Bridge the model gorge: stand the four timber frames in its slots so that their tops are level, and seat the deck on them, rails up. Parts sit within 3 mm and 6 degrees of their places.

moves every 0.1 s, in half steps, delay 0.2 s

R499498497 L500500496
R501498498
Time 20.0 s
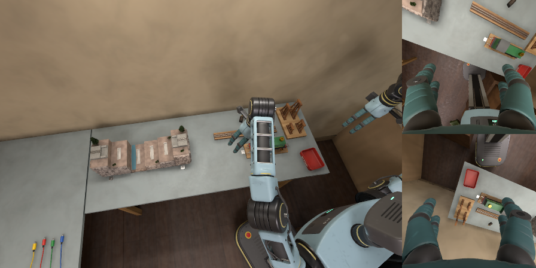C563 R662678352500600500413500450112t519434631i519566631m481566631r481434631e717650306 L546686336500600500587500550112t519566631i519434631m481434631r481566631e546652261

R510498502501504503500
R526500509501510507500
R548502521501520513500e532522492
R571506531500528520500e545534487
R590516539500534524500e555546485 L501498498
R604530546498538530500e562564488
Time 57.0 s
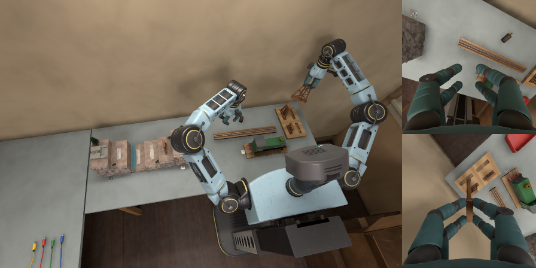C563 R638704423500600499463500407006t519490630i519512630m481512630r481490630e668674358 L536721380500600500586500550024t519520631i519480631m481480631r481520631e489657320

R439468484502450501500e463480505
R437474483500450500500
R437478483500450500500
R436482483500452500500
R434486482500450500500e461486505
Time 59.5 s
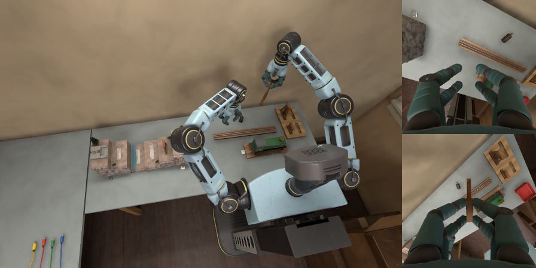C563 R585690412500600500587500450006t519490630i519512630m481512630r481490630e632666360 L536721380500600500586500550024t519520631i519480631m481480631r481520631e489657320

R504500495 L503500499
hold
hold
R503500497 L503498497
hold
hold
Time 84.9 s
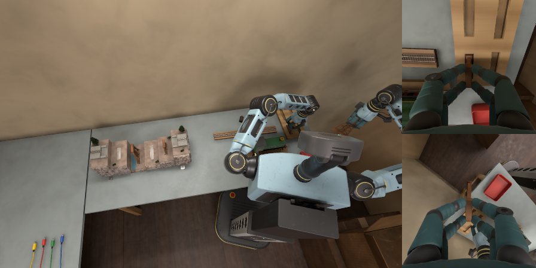C563 R687717372499600500436500423006t519489630i519511630m481510630r481488630e717685305 L638765396500600500599500516006t519510630i519488631m481489631r481511631e568685374

R417476516500460500500e478464545 L488404497
R408472516500456500500 L477380498
R406472515500454500500 L461370498
R406472515500454500500 L444370499500504500500
R408472516499454502500 L424378499500508500500
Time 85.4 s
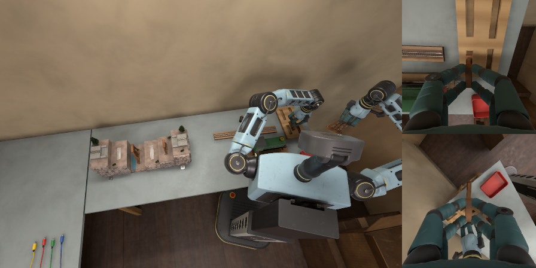C563 R672713375500600500459500409006t519489630i519511630m481510630r481488630e712678314 L635746396501600500599499516006t519510630i519488631m481489631r481511631e563675373

R405472517501454503500 L406390500499512502500
R405472517501454503500 L391402500497516501500e400446493
R405472517502454501500 L381414502497520501500
R408472516500454500500 L372426503497522501500
R408472516500454500500 L366438502499522502500
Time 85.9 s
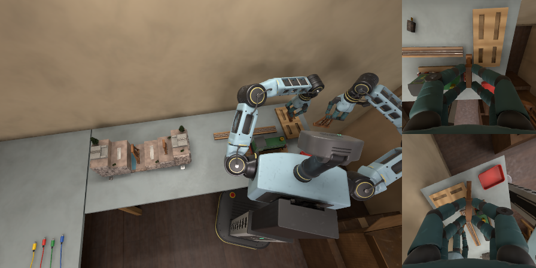C563 R653707379499600500491500400006t519489630i519511630m481510630r481488630e704672326 L617724396501600500600499507006t519510630i519488631m481489631r481511631e543662372

R408472516499454502500e439474550 L361448502499522502500
R406474515501454503500 L358458501499522502500
R406472515501454503500i500478488r500524487 L355466502499520502500e378506470
R408472516502454501500 L358470501499520502500e385514465
R409472517502454501500 L364476501499520502500e394520462
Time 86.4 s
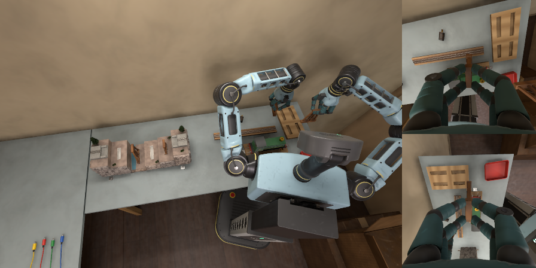C563 R636702383499600499521499402006t519489630i519511630m481510630r481488630e691667336 L592714397501600500600499493006t519510630i519488631m481489631r481511631e517660368

R417476514500458500500 L382482500499518502500e412526468
R432480511500464500500 L406486500499514502500e432524475
R452486505500476500500 L436490500e457516483
R475492502502486501500 L466496498
L488498497498502504500
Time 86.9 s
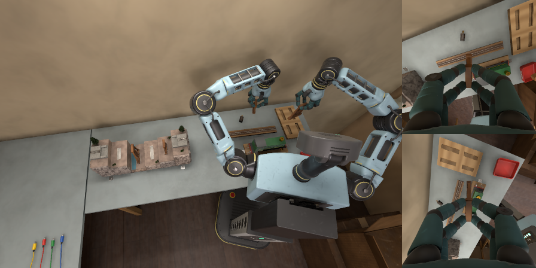C563 R618697386500600499549499413006t519489630i519511630m481510630r481488630e677664344 L567709398502600500598499481006t519510630i519488631m481489631r481511631e499664361

hold
hold
L501500498
hold
hold
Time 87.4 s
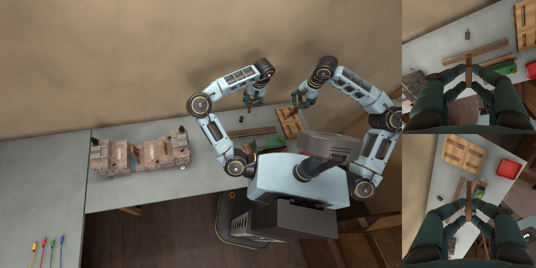C563 R616696387499600499553500415006t519489630i519511630m481510630r481488630e676664344 L564709398500600499598500480006t519510630i519488631m481489631r481511631e498664360

R503500497
R506500496
hold
hold
Lt500486494i500525486
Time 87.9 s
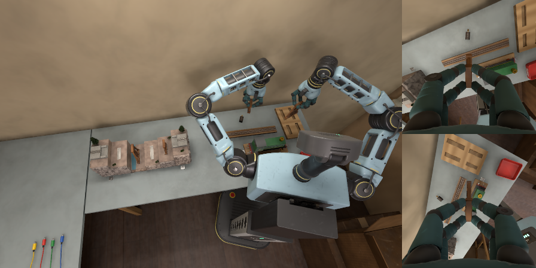C563 R616697387499600500553500415006t519489630i519511630m481510630r481488630e676664344 L564709398500600499598500480006t519510630i519488631m481489631r481511631e498664360

hold
hold
B500502501
B498506502
B496513505
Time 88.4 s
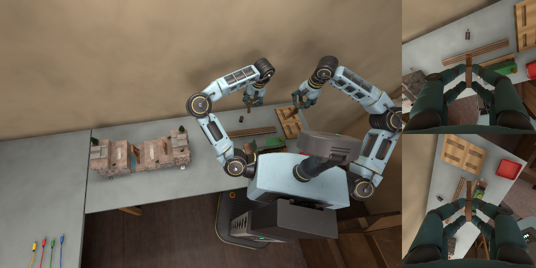C563 R617697387499600500553500415006t519489630i519511630m481510630r481488630e676664344 L564709398500600499598500480006t519510631i519488631m481489631r481511631e498664360

B494520508
R491498496500500500500 L493498497501500498500 B492527511
B490533513
R495498498 B488539515
B486545517
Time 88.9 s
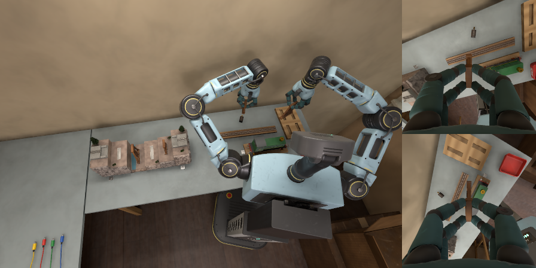C563 R602697386499600499555500417006t519489630i519511630m481510630r481488630e663664346 L549709396500600500599500483006t519510631i519488631m481489631r481511631e484664356

L497500497 B484550520
B483554522
B481558523
B480562524
B479565526
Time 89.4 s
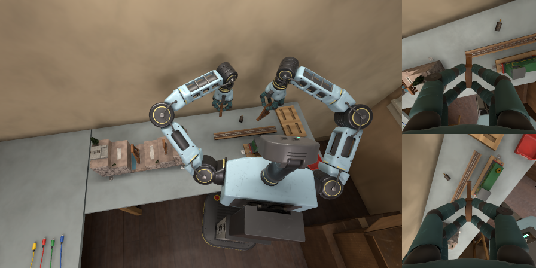C563 R572696384499600499560500420006t519489630i519511630m481510630r481488630e631664347 L518709390500600500599500489006t519510631i519488631m481489631r481511631e452664345

B479566527
B478568527
B478568527
B478568527
B479567527
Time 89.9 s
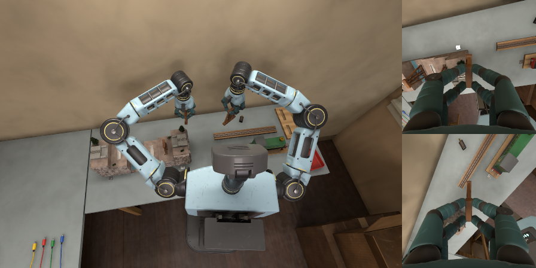C563 R522697377499600499568500427006t519489630i519511630m481510630r481488630e590664346 L468709377501600500600499499006t519510631i519488631m481489631r481511631e411664327

B479566526
B480564525
B481561524
B482557522
B483552521
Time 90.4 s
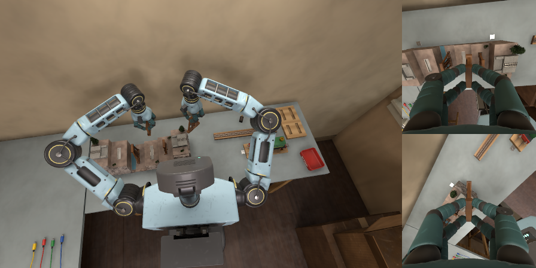C563 R483696367499600499574500433006t519489630i519511630m481510630r481488630e549664342 L429709362501600500600499508006t519510631i519488631m481489631r481511631e373664306

B485548519
B487543517
B489537514
B490530512
B492524510
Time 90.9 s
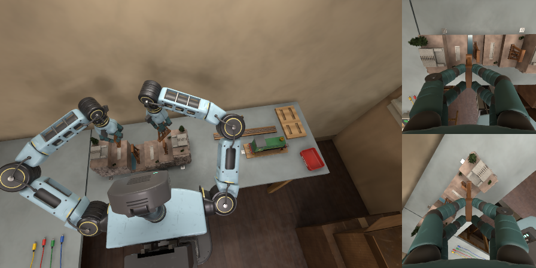C563 R449696355500600499579500439006t519489630i519511630m481510630r481488630e521664336 L396709347501600500599499515006t519510631i519488631m481489631r481511631e348664289

B495517507
B497511504
hold
hold
hold
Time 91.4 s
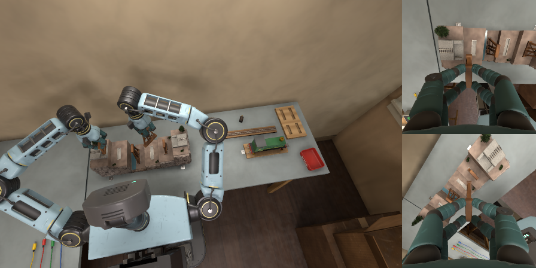C563 R439696351500600499580500440006t519489630i519511630m481510630r481488630e511664333 L386709342501600500598499517006t519510631i519488631m481489631r481511631e339664283

hold
hold
R506516496500488500500 L505524504
R513534499500476500500 L514552513499502502500
R521548503500464500500 L524586524
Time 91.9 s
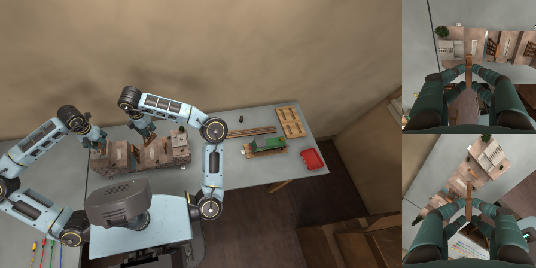C563 R440696351499600499580500441006t519489630i519511630m481510630r481488630e511664334 L387709342501600500598500517006t519510631i519488631m481489631r481511631e339665283

R524554504500462500500 L530604531498504504500
R525554502500460500500 L527610527499504502500e516522544
R524554500500460500500 L522604520501504503500
R520546500500464500500 L513586510
R516540498500470500500 L507564503502502501500
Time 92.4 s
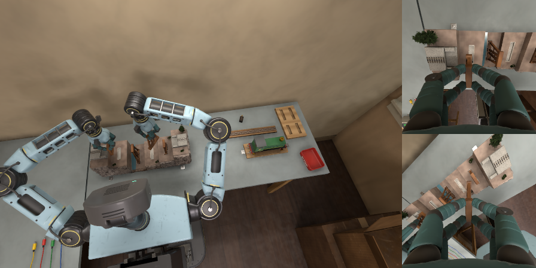C563 R444708352500600499594500465006t519489630i519511630m481510630r481488630e517670336 L391730348499600498599502515006t519510631i519488631m481489631r481511631e342669291

L504536500
R505512498 L501516498
L501504498
hold
R501500498500500500500
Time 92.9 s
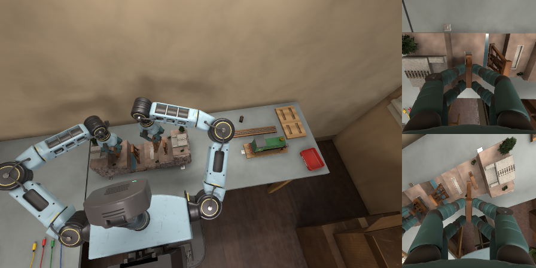C563 R446713352500600499597500477006t519489630i519511630m481510630r481488630e519673337 L392738348498600499599502514006t519510631i519488631m481489631r481511631e342671293

hold
L501502498
L497510497501500498500
R502498496 L497518497
L497524497
L499526497501500498500
L501522498
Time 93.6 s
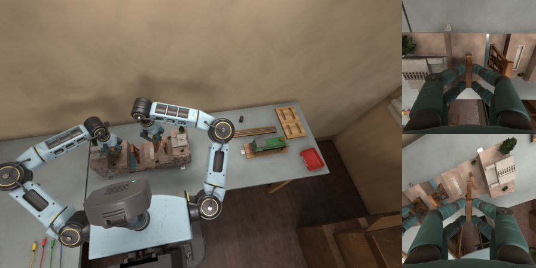C563 R446713352500600499597500478006t519489630i519511630m481510630r481488630e519673337 L392740348499600499599501514006t519510631i519488631m481489631r481511631e341672293

L501516498
L501508498
hold
hold
Lt500490495i500519490m500519490r500481490
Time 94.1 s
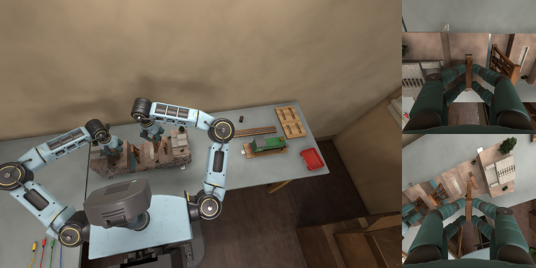C563 R446713352500600499597500477006t519489630i519511630m481510630r481488630e519673337 L391744348500600500599500514006t519511631i519488631m481489631r481511631e340674293

Lt500496498i500507497m500507497r500493497
Lt500501500i500499500m500499500r500501500
Lt500503500i500497500m500497500r500503500
Lt500505500i500495500m500495500r500505500
Lt500508500i500492500m500492500r500508500
Li500494500m500494500
Lr500504500
R501502498500498500500 L501494498t500501500i500499500
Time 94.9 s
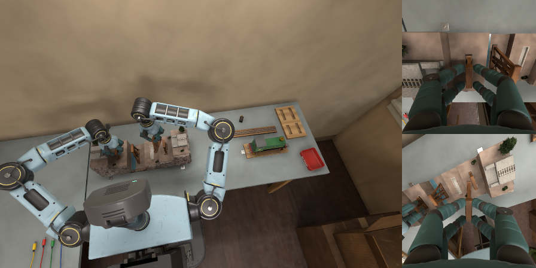C563 R446713352500600499597500477006t519489630i519511630m481510630r481488630e519673337 L391744348500600499599500514020t519518631i519482631m481482631r481518631e341674293

R488516501500488500500 L501478498
R474536504500478500500 L499458497
R461552505500468500500 L483434495
R454562506500464500500 L460418491e485482465
R450566504500460500500 L428418486e472488449
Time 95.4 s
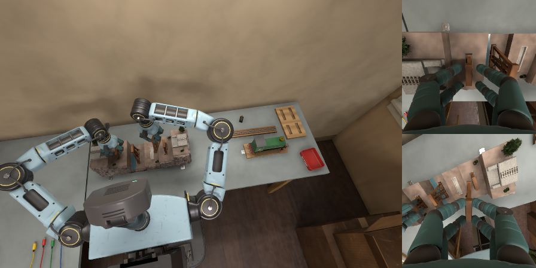C563 R443718353500600498599499487006t519489630i519511630m481510630r481488630e516676339 L391739348500600500599500514024t519520631i519480631m481480631r481520631e340672292

R450568504502460501500 L404426480e464500438
R459570504502464501500 L391438478e462510437
R468570503502470501500 L394448477
R481560503502480501500 L414460482
R493548501 L437470485
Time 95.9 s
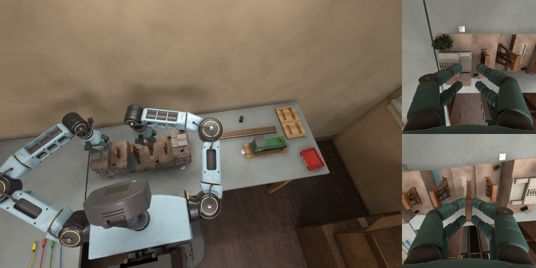C563 R434731354501600499599499512006t519489630i519511630m481510630r481488630e508682342 L375725345501600500599499514024t519520631i519480631m481480631r481520631e333673279

R500530500 L465482491
R505514498 L485490495
Rt500513494r500525486
hold
hold
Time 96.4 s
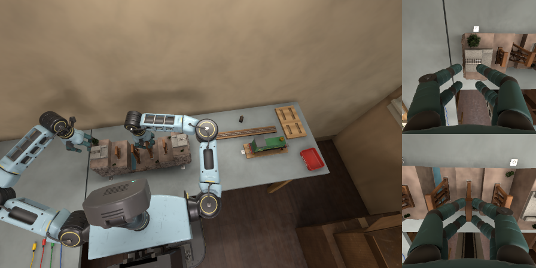C563 R432739355501600499598499518006t519489630i519511630m481510630r481488630e507685342 L364720344500600500599500514024t519520631i519480631m481480631r481520631e330674275

R503506499499502502500
R505514498498502504500
R505522498
R505526498
R503524499
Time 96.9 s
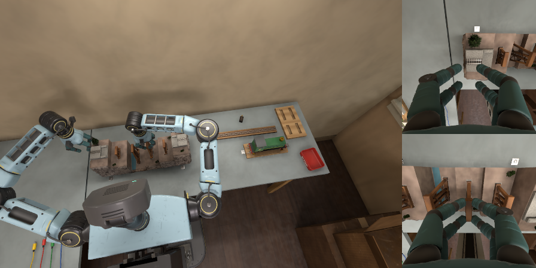C563 R432741354500600499598500518006t519489630i519511630m481510630r481488630e508686343 L364720344500600500599500514024t519520631i519480631m481480631r481520631e330674275

R503520499
hold
R503506497
hold
hold
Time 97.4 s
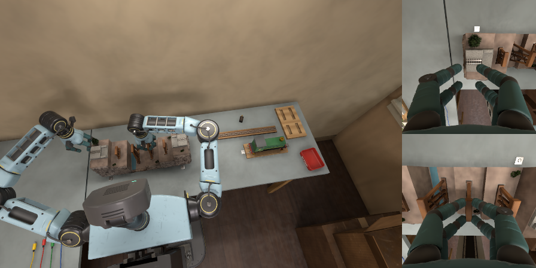C563 R432744355500600499598501517006t519489630i519511630m481510630r481488630e508688343 L364720343500600500599500514024t519520631i519480631m481480631r481520631e330674275

Rt500510496i500483492m500482491r500519490
R503504499t500503499i500494498m500494498r500507498
Rt500499500i500501500m500501500r500499500
R503502499t500497500i500503500m500503500r500497500
Rt500495500i500505500m500505500r500495500
R503494499t500482500i500518500m500519500r500482500
R503472497t500475500i500525500m500526500r500476500
R503446497500502500500t500480500i500521500m500521500r500480500
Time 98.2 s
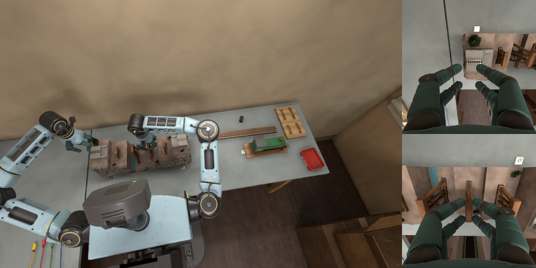C563 R432745355500600498598501517020t519481631i519518630m481517631r481482631e508688343 L364721344500600499599500514024t519520631i519480631m481480631r481520631e331674275

R513416499500512500500t500490500i500512500
R528396506500522500500
R558394512500532500500e544452484
R585404520500536500500e567460481
R611428527500536500500e588472478
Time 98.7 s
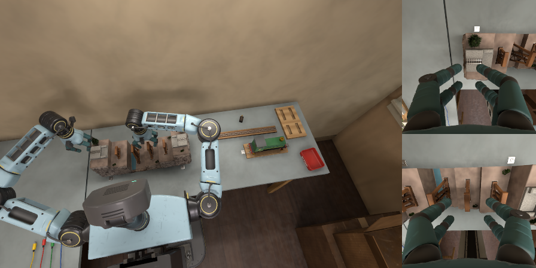C563 R434731355499600499599501510059t519462631i519537631m481537631r481462631e511681341 L364721343500600500599500514024t519520631i519480631m481480631r481520631e330674275

R626450531500538500500e598488475
R634472533500538500500e602500471
R639488533499538497500e602510466
R640498533499538497500e598514462
R640506533499538497500
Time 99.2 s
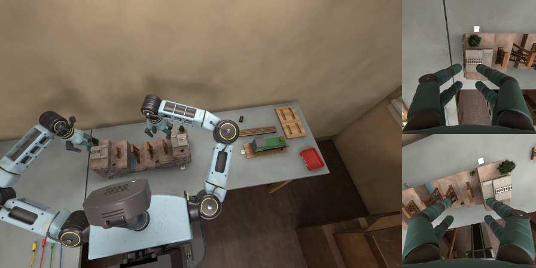C563 R460718362498600499598502481060t519462631i519538631m481538631r481462631e531678336 L364721344500600499599500514024t519520631i519480631m481480631r481520631e330674275

R640512535501538498500
R639516533501538498500
R638518534501538498500
R638520534499538497500
R640520535499538497500
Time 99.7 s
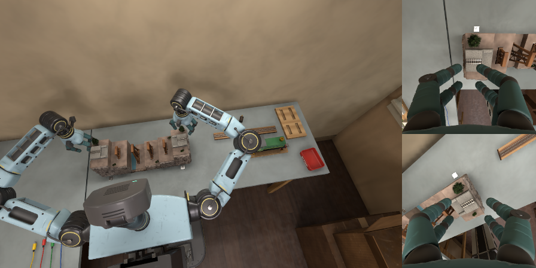C563 R488720370498600500589502455060t519462631i519538631m481538631r481462631e550683326 L364720344500600499599500514024t519520631i519480631m481480631r481520631e330674275

R640520533499538497500
R639520533501538498500
R638522534501538498500
R636526534501538498500e527512468
R636530534501538498500
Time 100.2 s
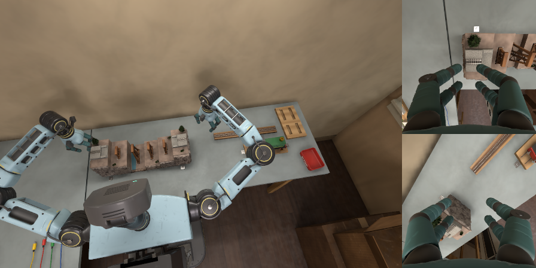C563 R514723376498600499576501435060t519462631i519538631m481538631r481462631e561689317 L364720344500600499599500514024t519520631i519480631m481480631r481520631e330674275

R636534534502538496500
R634540533502538496500
R630550531500538496500
R627558530499538497500
R621568529501538498500
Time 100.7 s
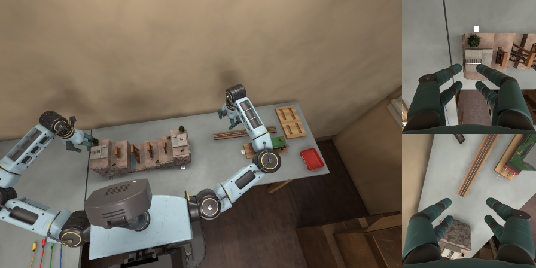C563 R541730384498600500555501417060t519462631i519538631m481538631r481462631e565692312 L364720344500600500599500514024t519520631i519480631m481480631r481520631e331674275

R614578528502538496500
R602594525502538496500
R587608521502538496500
R564616513502536496500
R544616509502532496500
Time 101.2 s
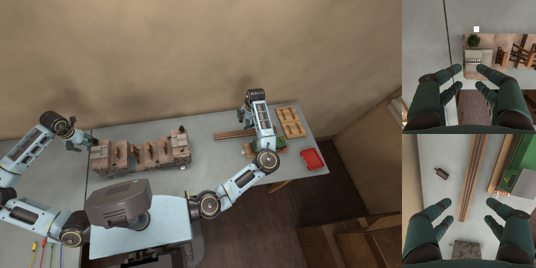C563 R565745390498600499531500405060t519462631i519538631m481538631r481462631e564696314 L364720344500600500599500514024t519520631i519480631m481480631r481520631e331674275

R525602502502522496500
R511582500501512498500
R503550497
hold
R499506497
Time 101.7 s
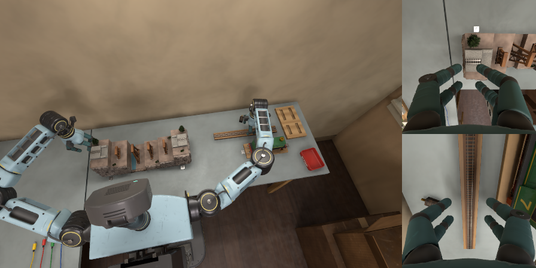C563 R573767392499600499513499401060t519462631i519538631m481538631r481462631e562701317 L364720344500600499599500514024t519520631i519480631m481480631r481520631e331674275

hold
hold
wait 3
R496498498
hold
hold
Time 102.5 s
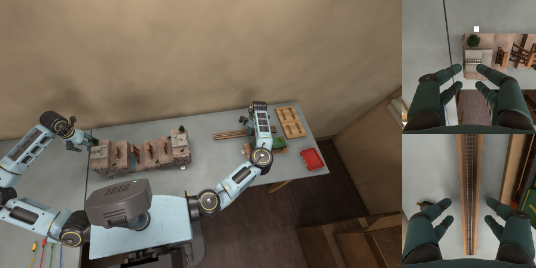C563 R572768392499600500513500401060t519462631i519538631m481538631r481462631e562702317 L364720344500600499599500514024t519520631i519480631m481480631r481520631e331674275

hold
R485500494
R476506490501502498500e508492492
R476514490
R486520492
R495532496
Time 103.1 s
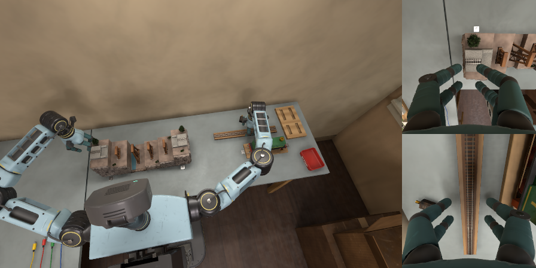C563 R570769391500600500513500401060t519462631i519538631m481538631r481462631e563701315 L364720344500600499599500514024t519520631i519480631m481480631r481520631e331674275

R498540499
R498538499
R499528497
R499516497
hold
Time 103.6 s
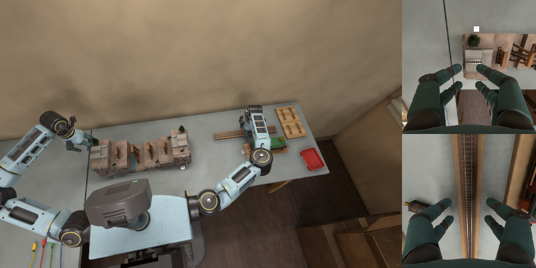C563 R569776391500600500512500401060t519462631i519538631m481538631r481462631e562703317 L364720344500600499599500514024t519520631i519480631m481480631r481520631e331674275

hold
hold
hold
Rt500505500i500495500m500495500r500505500
hold
Rt500505500i500495500m500495500r500505500
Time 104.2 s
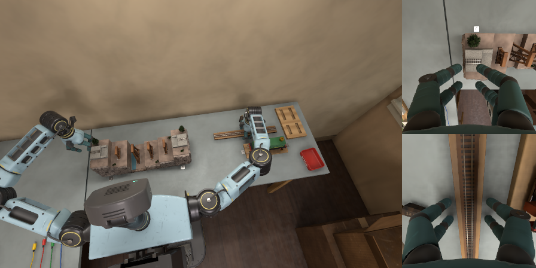C563 R569778391500600500513500401059t519463631i519537631m481537631r481462631e562703317 L364720344500600499599500514024t519520631i519480631m481480631r481520631e331674275

Rt500505500i500495500m500495500r500505500
Rt500505500i500495500m500495500r500505500
Rt500505500i500495500m500495500r500505500
Rt500505500i500495500m500495500r500505500
Rt500502500i500495500m500495500r500505500
